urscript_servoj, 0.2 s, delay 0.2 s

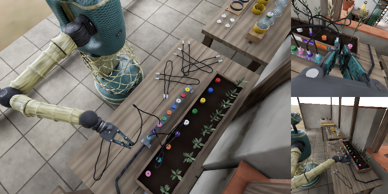R joints 104 94 80 117 63 33 36, 734 -564 192, 89 10 -44, 8 -99 -7, 11. Torso joints 523. Camera 931 -605 1100, -28 30 -91, 81 59 -5
servoj([1.8114, 1.6361, 1.3889, 2.0404, 1.0975, 0.5827, 0.6264])
rq_move(230)
set_torso([0.523])

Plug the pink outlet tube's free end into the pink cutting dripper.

servoj([1.8218, 1.6230, 1.2817, 2.0360, 0.4354, 0.4423, 1.2062])
rq_move(255)
